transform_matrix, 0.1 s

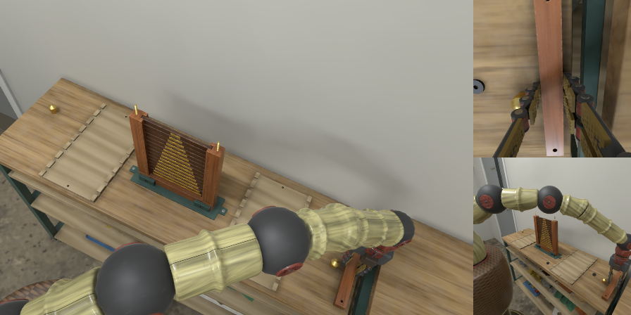R 601 -550 25, 0 0 -100, 1 -100 0, 32. Base. Camera 72 -278 1103, 54 15 -83, 42 -90 12
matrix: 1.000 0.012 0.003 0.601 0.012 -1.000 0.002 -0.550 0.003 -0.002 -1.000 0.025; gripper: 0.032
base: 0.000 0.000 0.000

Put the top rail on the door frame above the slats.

matrix: 1.000 0.012 0.003 0.601 0.012 -1.000 0.003 -0.550 0.003 -0.003 -1.000 0.025; gripper: 0.000
